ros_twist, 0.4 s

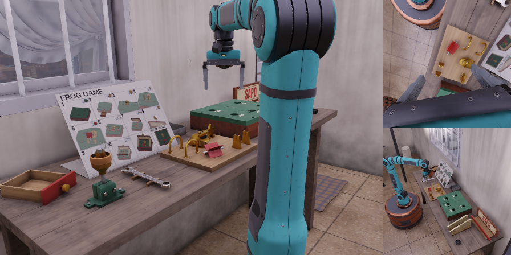R 544 121 1048, 0 0 -100, 0 100 0, 110. Base. Camera -584 81 1224, 95 13 -28, 13 -99 -3

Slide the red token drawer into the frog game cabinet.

twist: {linear: {x: -0.064, y: 0.203, z: -0.046}, angular: {x: -0.01, y: -0.17, z: -0.06}}
gripper: {position: 0.110}
cmd_vel: {linear: {x: 0.000, y: 0.000}, angular: {z: 0.000}}
